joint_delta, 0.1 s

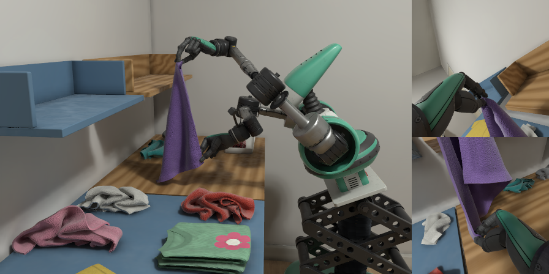R joints 126 1 -91 103 42 -94 159, 560 183 111, 49 58 -64, 76 -65 0, 0, tips 16 38 124, 23 50 126, 6 49 127, -10 40 60, -21 40 55. L joints 158 14 -92 74 36 -112 71, 640 133 454, 53 54 -65, -46 -46 -76, 0, tips 13 -40 125, 25 -51 126, 6 -54 126, -10 -43 56, -22 -42 51. Torso joints 58. Base. Camera 339 1505 511, 15 -96 -23, -99 -15 0

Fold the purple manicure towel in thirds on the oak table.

Rt504536481i495483492m498481488r500501496l500501497 L500500500499500500500500t506463481i494518491m498518490r500500500l500500500 B500500500
